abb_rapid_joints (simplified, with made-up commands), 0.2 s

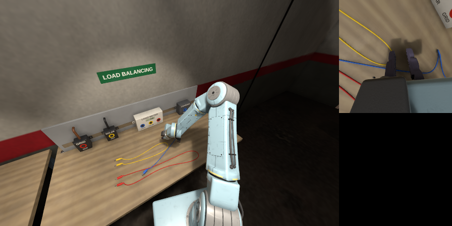R joints 27 48 40 127 20 -19 -92, 548 98 80, 46 37 -81, 88 -31 36, 22. Torso joints 548. Base. Camera 23 165 746, 75 -17 -64, -22 -98 0
MoveAbsJ [26.8,48.3,39.6,126.9,19.9,-19.0,-92.5], v10, fine, tool0;
g_MoveTo 21.8;
Set_torso [547.8];
Set_base [0.0,0.0,0.0];

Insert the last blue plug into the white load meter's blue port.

MoveAbsJ [25.4,48.5,41.3,128.6,12.9,-6.8,-97.4], v400, fine, tool0;
Set_base [-0.1,0.1,0.0];
